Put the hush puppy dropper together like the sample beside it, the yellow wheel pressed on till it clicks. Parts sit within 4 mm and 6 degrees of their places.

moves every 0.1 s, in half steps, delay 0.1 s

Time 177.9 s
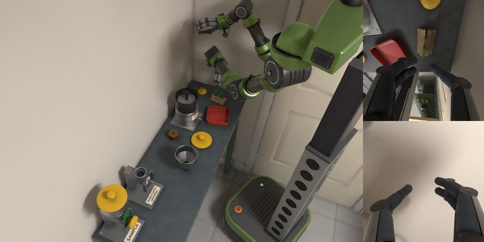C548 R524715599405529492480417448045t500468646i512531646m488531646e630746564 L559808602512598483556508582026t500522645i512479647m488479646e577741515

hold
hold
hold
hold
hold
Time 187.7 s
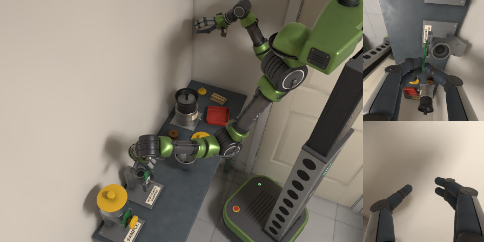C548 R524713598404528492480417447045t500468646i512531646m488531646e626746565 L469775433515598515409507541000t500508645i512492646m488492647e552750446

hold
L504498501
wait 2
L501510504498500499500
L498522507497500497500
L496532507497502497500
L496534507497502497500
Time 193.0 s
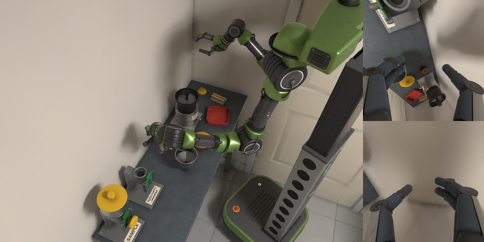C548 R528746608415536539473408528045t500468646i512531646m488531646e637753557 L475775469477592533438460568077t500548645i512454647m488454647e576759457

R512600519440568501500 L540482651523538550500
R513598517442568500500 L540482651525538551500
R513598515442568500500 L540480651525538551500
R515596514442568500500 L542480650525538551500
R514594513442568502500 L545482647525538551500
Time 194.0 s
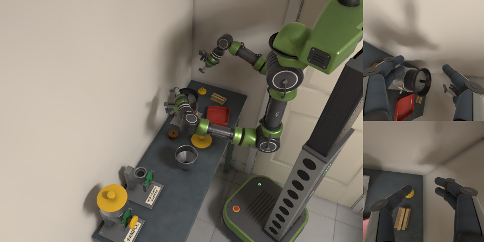C548 R532784614462576553532457584045t500468646i512531646m488531646e635751559 L491767527454549574517423562078t500548645i512453647m488453646e598761461

R512600507444570502500 L592484623527532557500
R510604507444570502500 L604484611529530556500
R510608507446568501500 L613484602529528556500
R509606508451564502500 L625484591528526554500
R508600506454558501500 L632486580528526554500
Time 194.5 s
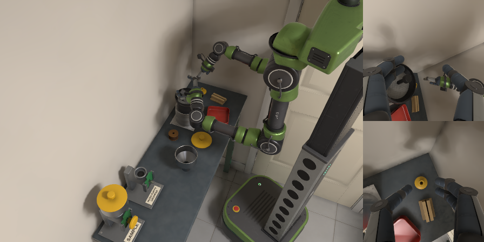C548 R534805616483592534570486570045t500468646i512531646m488531646e631749564 L509764550458518589555427541078t500548645i512453647m488453646e601760458

R507580504465546502500 L637486570528524554500
R507558502475534501500 L641488561528524554500
R504534501486520502500 L632488551527522548500
L616490541523518543500
L588492530518514532500
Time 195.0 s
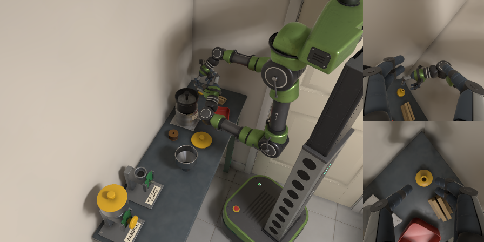C548 R535819616490598519586499551045t500468646i512531646m488531646e627745568 L535761563471489595582446519078t500548645i512453647m488453646e603760454

L564494521513510523500
L539496512508508514500
hold
hold
hold
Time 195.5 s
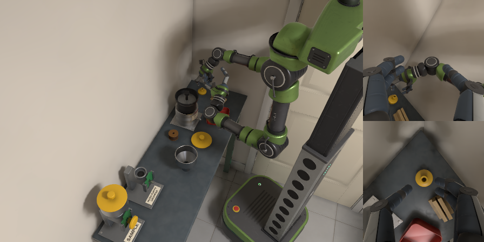C548 R535819616490598518586500550045t500468646i512531646m488531646e627745569 L545760567478479595589456511078t500548645i512453647m488453646e602760453

hold
hold
hold
L501498498
L499500498
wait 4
R502508499t500505500i500495500m500495500
R500520500
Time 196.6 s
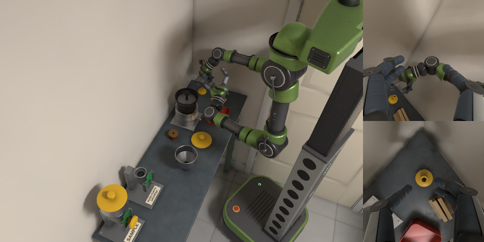C548 R535819616490598518586500550045t500468646i512531646m488531646e627745569 L545760567479479595589457510078t500548645i512453647m488453646e602760453

R499540502500498500500
R497556505t500504499i500497500m500497500
R497564505t500501500i500500501m500500501
R497562505i500499500m500499500
R501548502
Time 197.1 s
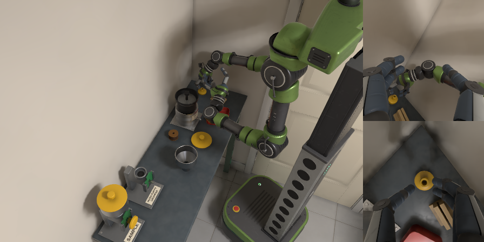C548 R535827617490598518586500551034t500474645i512526647m488526647e624742571 L545760567479479595589457510078t500548645i512453647m488453646e602760453

R501532502
R502516499
L503498497
R504500499
Rt500504500i500496500m500496500
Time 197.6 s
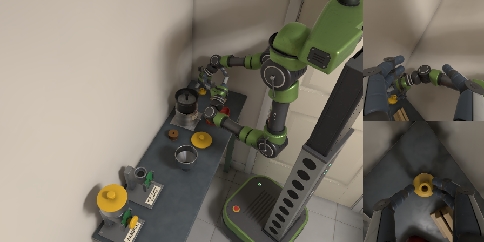C548 R534834617490598518586500551035t500473645i512525646m488525646e619737574 L545760567479479595589457510078t500548645i512453647m488453646e602760453

Rt500505500i500495500
Rt500505500m500496500
Rt500505500i500495500m500496500
Rt500505500i500495500m500496500
Rt500501500m500496500
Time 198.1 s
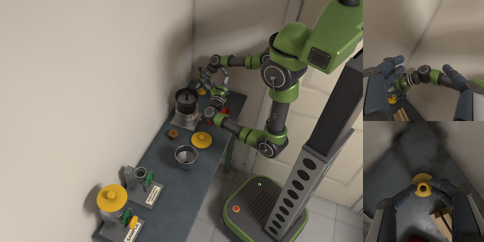C548 R534834617490598518586500551025t500479645i512520646m488522646e619737574 L545760567479479595590457510078t500548645i512453647m488453646e602760453

Rt500499500i500495500m500495500
Ri500495500m500495500
Ri500495500m500495500
Ri500495500m500494500
Ri500495500
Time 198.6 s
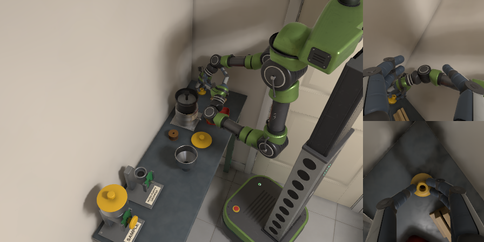C548 R535833618490598518586499551021t500478646i512513647m488519647e619737574 L545760567479479595590457510078t500548645i512453647m488453646e602760453

Ri500500499m500494500
Ri500501499m500493499
Rm500493499
Rm500493499
Rm500493499
Ri500501500
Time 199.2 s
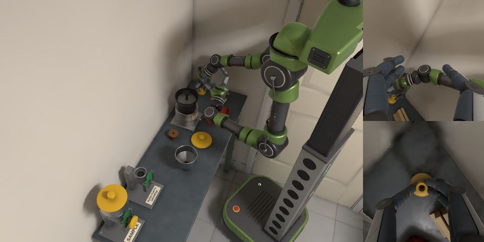C548 R534833618490598518586499551020t500477646i512513646m488515647e619737574 L545760567479479595589457510078t500548645i512453647m488453646e602760453

Rm500493499
hold
Rm500494499
Rm500493499
hold
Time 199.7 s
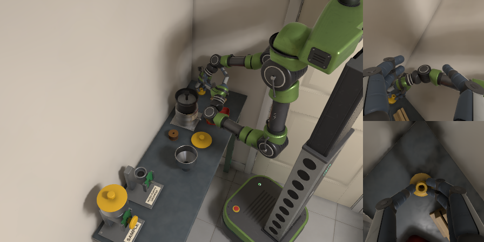C548 R534833618490598518586499551019t500476646i512513646m488512647e619737574 L545760567479479595590457510078t500548645i512453647m488453646e602760453

Rm500493499
Rt500503499m500497499
Rt500510497i500496499m500493497
Rt500516495i500491497m500488495
Rt500519493i500489496m500486494
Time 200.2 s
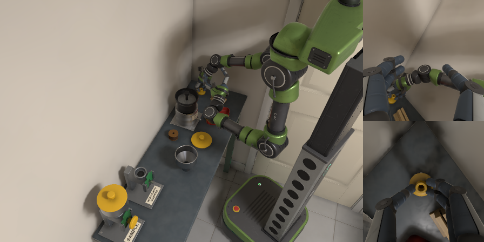C548 R534833618490598518586499551018t500477646i512513646m488511647e619737574 L545760567479479595590457510078t500548645i512453647m488453646e602760453

Rt500517493m500486494
Rt500516494i500490496m500485494
hold
hold
R503498497 L502504493502494506500
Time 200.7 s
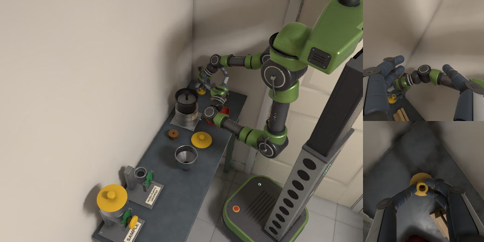C548 R534833618490598518586500551014t500480645i512511646m488510647e619737574 L545760567479479595590457510078t500548645i512453647m488453646e602760453

R503490495498500501500 L504510486501490510500
R503470489497500497500 L507524473502480520500
R502448479494498493500t500513496i500491497m500487495 L507534460503470530500
R505422459488496489500t500510497i500493498m500489496 L509548445502458541500
R509404439482494482500i500493497 L509556433503450551500
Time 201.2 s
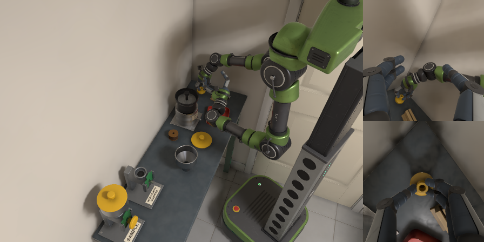C548 R534829616491598516586499552014t500480645i512511646m488510647e621739573 L545764563471475592592466520078t500548645i512453647m488453646e605760451

R514390421477492478500m500489495 L511562424502444556500
R519386407474492474500t500512496i500491496m500487494 L510564420503442560500
R525386399471492473500t500514495i500490496m500486494 L508562421501442560500
R526386397469490472500t500515494i500489495m500485493 L509562422500442558500
R527386394469490472500 L507560425498444559500
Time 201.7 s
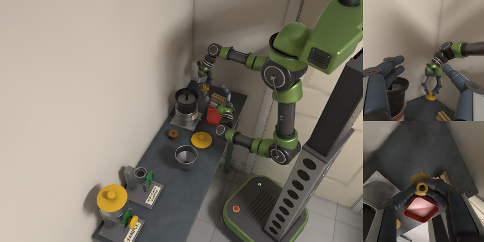C548 R537809600505600501583495556014t500479645i512511646m488510647e624744567 L546775548452459577585499553078t500548645i512453647m488453646e612757443

R527386392467490472500 L508556427498444557500
R523390387469490472500 L504550434498446557500
R516396383469490472500 L500544444497446555500
R505406376469490472500 L496532457498450551500
R493416369469490472500 L493522469498456544500
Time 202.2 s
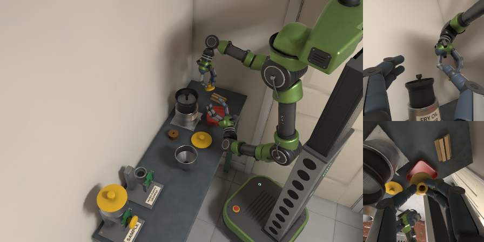C548 R542788578523596482578493563014t500480645i512511645m488510647e621743564 L546785535446440559556527579078t500548645i512453647m488453646e613757442

R480430362471490473500 L492512481497466534500
R473442358476492476500 L493504490499476525500
R473456364479492479500t500513495i500491496m500487494
R474466376484494482500t500510497i500493497m500489495 L498498499500492508500
R481476401488496487500 L502498499
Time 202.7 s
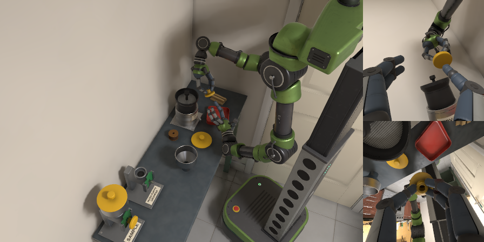C548 R538776552540586469572491568014t500479645i512511645m488509647e612738558 L545787532449430549534536587078t500548645i512453647m488453646e609758445

R487484427491498492500
R493490456
hold
hold
hold
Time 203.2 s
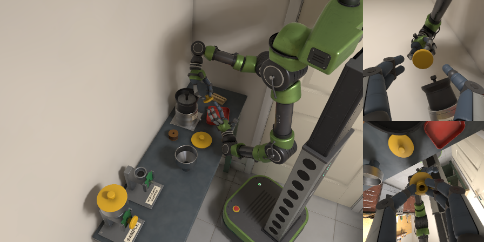C548 R535773540545583465571491570014t500479645i512511645m488509647e607735554 L545787532449429549532537587078t500548645i512453647m488453646e609758445

hold
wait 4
R505500503
hold
hold
hold
